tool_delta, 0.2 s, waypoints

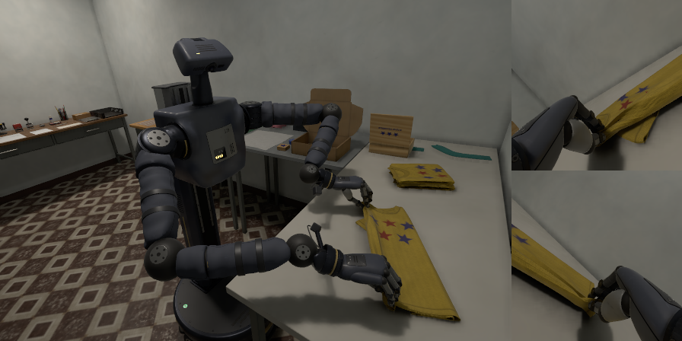R 264 520 421, 54 83 -14, 81 -56 -19, 0, tips 16 39 124, 24 52 126, 4 51 126, -12 47 121, -28 49 109. L 348 520 774, 54 83 -13, -81 56 20, 1, tips 14 -35 125, 21 -50 126, 4 -52 126, -12 -48 122, -27 -49 110. Base. Camera 561, -3 42 91, 100 8 0

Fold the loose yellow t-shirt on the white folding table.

R501489501503500500500t503530485i496481491m501490495r500500500l500500500 L500512502497500500499t505466484i498520491m501510495r500500500l500500500
